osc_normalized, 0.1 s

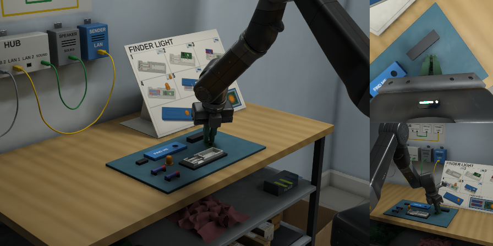R 703 91 24, 33 -11 -94, -31 -95 0, 7. Camera -533 878 602, 82 -47 -34, -50 -87 0

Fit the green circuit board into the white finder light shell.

[0.000, 0.000, 0.003, 0.000, 0.000, 0.000, 0.88]
